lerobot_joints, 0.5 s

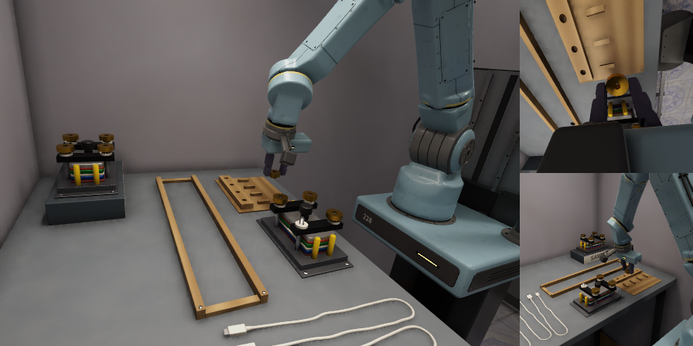R joints -12 26 -26 123 -10 36 70, 465 -104 92, 0 -21 -98, -100 0 0, 29. Torso joints 516. Camera 769 461 318, -42 -84 -34, -91 41 11
{"j1.pos": -12.1, "j2.pos": 26.4, "j3.pos": -26.3, "j4.pos": 122.8, "j5.pos": -10.3, "j6.pos": 35.9, "j7.pos": 70.3, "grip.pos": 40, "t1.pos": 515.6}

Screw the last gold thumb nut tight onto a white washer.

{"j1.pos": -26.9, "j2.pos": 26.1, "j3.pos": -25.1, "j4.pos": 116.5, "j5.pos": -14.3, "j6.pos": 47.3, "j7.pos": 83.2, "grip.pos": 26, "t1.pos": 515.4}
